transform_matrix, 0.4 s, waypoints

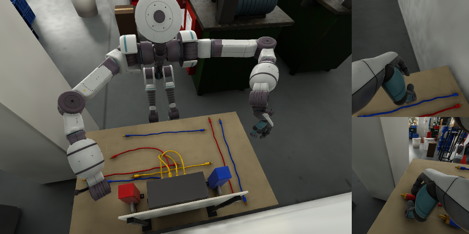R 730 -536 -1, 0 -50 -86, -100 0 0, 16, tips 24 33 133, 25 84 135, 9 54 93. L 731 475 201, 49 -36 -80, 0 -91 41, 16, tips 24 -32 134, 25 -84 135, 9 -55 93. Base. Camera 1073 -98 1069, -54 13 -83, 19 98 3
right matrix: -0.001 -1.000 -0.003 0.730 -0.864 0.002 -0.504 -0.536 0.504 0.002 -0.864 -0.001; gripper: 0.016; thumb: 0.024 0.033 0.133; index: 0.025 0.084 0.135; middle: 0.009 0.054 0.093
left matrix: 0.873 0.004 0.487 0.731 0.204 -0.911 -0.358 0.475 0.443 0.412 -0.796 0.201; gripper: 0.016; thumb: 0.024 -0.032 0.134; index: 0.025 -0.084 0.135; middle: 0.009 -0.055 0.093
base: 0.000 0.000 0.000

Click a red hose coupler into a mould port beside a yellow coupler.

right matrix: 0.002 -1.000 -0.005 0.730 -0.864 0.001 -0.504 -0.535 0.504 0.006 -0.864 -0.001; gripper: 0.009; thumb: 0.024 0.037 0.133; index: 0.026 0.079 0.135; middle: 0.009 0.054 0.092
left matrix: 0.873 0.004 0.487 0.732 0.203 -0.911 -0.358 0.474 0.442 0.412 -0.797 0.201; gripper: 0.017; middle: 0.009 -0.054 0.093
